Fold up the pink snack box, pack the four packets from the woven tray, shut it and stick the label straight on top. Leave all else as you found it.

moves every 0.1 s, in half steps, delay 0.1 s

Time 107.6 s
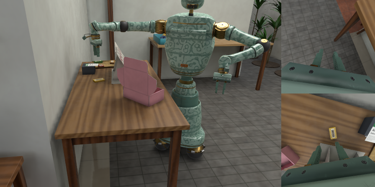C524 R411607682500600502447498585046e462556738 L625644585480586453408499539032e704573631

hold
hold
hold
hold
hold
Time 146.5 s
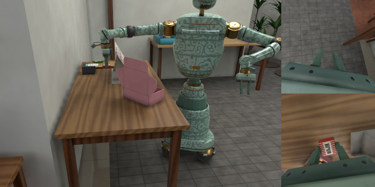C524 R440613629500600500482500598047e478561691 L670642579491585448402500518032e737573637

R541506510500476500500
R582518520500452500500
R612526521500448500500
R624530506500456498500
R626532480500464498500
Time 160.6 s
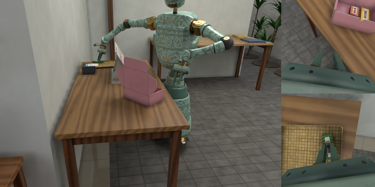C524 R389654821467593481450500586014e465561839 L565642627466585460424500565032e652573644

R502504498
hold
hold
R502474498500500500540
R503450496
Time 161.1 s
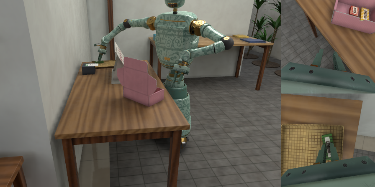C524 R389654820468593481450500586014e465561840 L565642627466585460424500565032e652573644

R502456498
hold
hold
R498500500
hold
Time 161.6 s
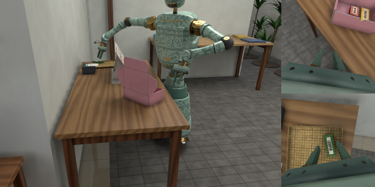C524 R390647820467593481450500586054e467557842 L565642627466585460424500565032e652573644

hold
hold
hold
R500516500
R500534500
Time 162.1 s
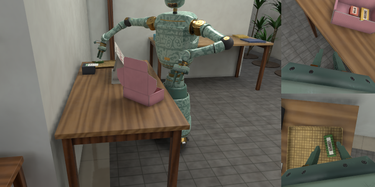C524 R389647820467593481450500586054e467557842 L565642627466585460424500565032e652573644

R500540500500502500500
R500534500
R502530500
R502528502
R502518502
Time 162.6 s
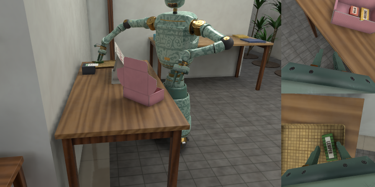C524 R389656820467593481450500587054e465562839 L565642627466585460424500565032e652573644

R500506500
hold
R500498500500500500477
hold
hold
hold
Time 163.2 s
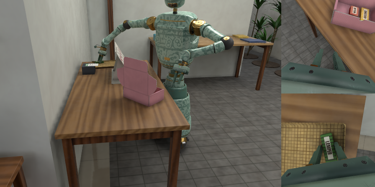C524 R389658820467593481450500587035e464563838 L565642627466585460424500565032e652573644

hold
hold
R500470500
R500438498
R500414488
R502406470498502500500
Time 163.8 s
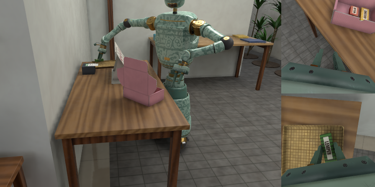C524 R389650820467593482451500587036e466559840 L565642627466585460424500565032e652573644

R501400450498504498500
R500398431500504498500
R499398423500504500500
R499398423500506500500
R499398423500506500500
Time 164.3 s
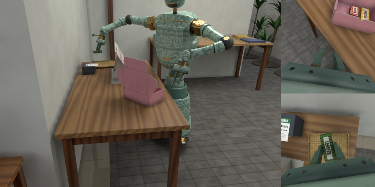C524 R389624804467593483454500589036e469551845 L565642627466585460424500565032e652573644

R499398423500506500500
R499398423498506500500
R500406429498506500500
R501440456
R500478484
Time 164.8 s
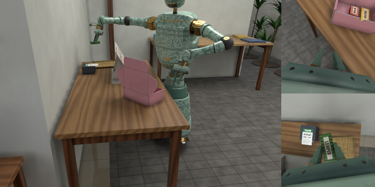C524 R389599785466593484459501591036e465554839 L565642627466585460424500565032e652573644

hold
hold
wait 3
R502500500
hold
hold
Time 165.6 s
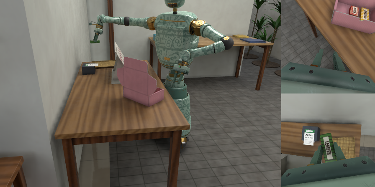C524 R389598784466593484459501591036e464555838 L565642627466585460424500565032e652573644

hold
B501502502
B504506508
B509513517
R503498496502500500500 B513520526
B517527535
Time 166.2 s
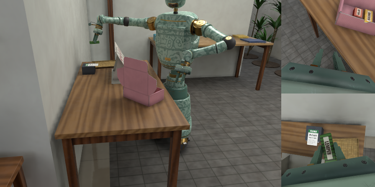C524 R389598774467593482456501590036e463555832 L571642623468585459422500562032e656573643

R503498496 B521533542
B524538548
B526541552
B527543555
B528545557
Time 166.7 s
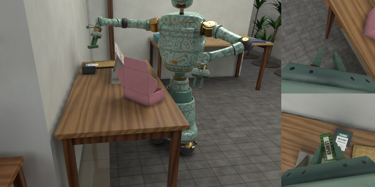C524 R398598720470593478442500581036e461555793 L601642601475585454412500548032e680573636

B528546558
B527544556
B525541553
R499498504 B523538548
B521533543
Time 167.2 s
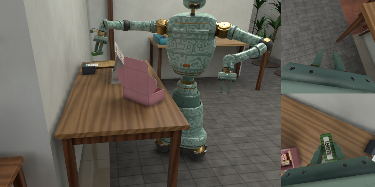C524 R420598659475593473426500568036e467555742 L643642583484585450405500530032e714573633

B518528536
B514521528
B510514518
B505507509
hold
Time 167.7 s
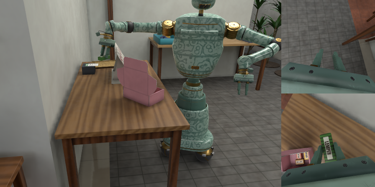C524 R436598629478593470420500560036e475555713 L666642577489585449402500520032e733573634

hold
hold
hold
R556508490500502500500
R610518482
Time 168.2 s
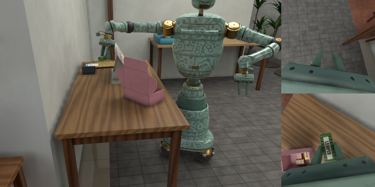C524 R437598628478593470420500560036e475555712 L666642577490585449402500519032e734573634

R636524480500502500500
R636526480500504498500
R635530476500504498500
R632534469
R628538458500502500500
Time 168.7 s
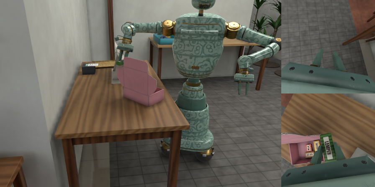C524 R471605622477593471422500562036e475556712 L666642577490585449402500519032e734573634

R621544447500504500500
R613548436e516564395
R604552427500502498500e527562389
R595554417500502500500
R588558410498502500500
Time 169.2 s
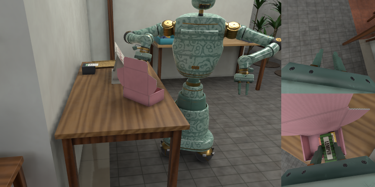C524 R500618606476593472423500564036e478571688 L666642577490585449402500519032e734573634

R579558403498502500500
R568556407
R543536440498502500500
hold
hold
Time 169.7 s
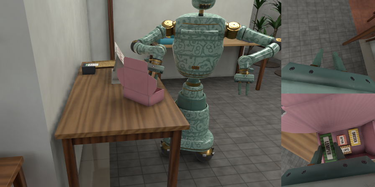C524 R517630586475593472425500566036e492584663 L666643577490585449402500519032e734573634

hold
hold
hold
hold
hold
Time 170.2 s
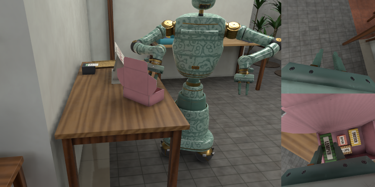C524 R517630586475593471424500566036e492584664 L666642577490585449402500519032e734573634

R498498502
hold
hold
hold
R499532506
R498566512
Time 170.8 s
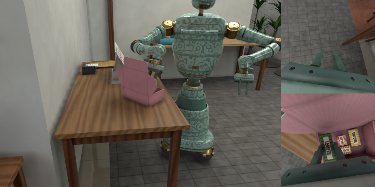C524 R516630586475593471425500566036e492584664 L666642577490585449402500519032e734573634

R499590510
R499592504500500500500
R502578500
R500558500
R500544500
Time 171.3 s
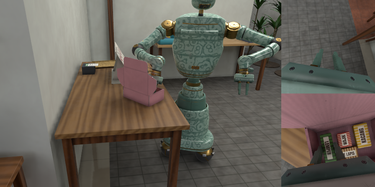C524 R516651588475593472425500566036e495592666 L666642577490585449402500519032e734573634

R502536502
R500522502
hold
hold
hold
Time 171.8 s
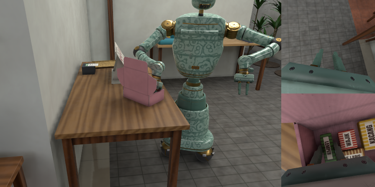C524 R516658588475593472424500565036e497596667 L666642577490585449402500519032e734573634

R500502500500500500510 L498500502503528496500
R500494500500500500508 L493500505505554495503
R500460500 L493500505505568493500
R500418500 L495500505505568493500
R502396502502496500500 L497500508505568493500
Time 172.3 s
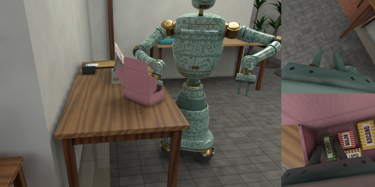C524 R516653588475593472424500565044e496595667 L665643578476587458416503554035e736570636

R505398505504488501500 L497500508507570493500
R513418508506470503500 L497500508507570493500
R521442511509452505500 L497500508505566495500
R524460516511444506500 L497500506503542496500
R526470516514440504500
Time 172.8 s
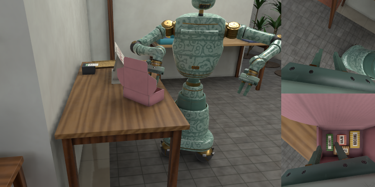C524 R519632589480594471411495544044e491586666 L664643579462590481460502591035e736568635

R526476516514440504500
R526478516511442506496
R526478518511442506500
R526476518512440504497
R526476518512440504500
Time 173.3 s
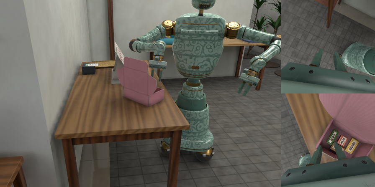C524 R526626594491596474401489491036e489582667 L664643580462591482462502593035e735568635

R526478518511442506500
R524478518511442506500
R524480518512444504500
R515486510508464503500
hold
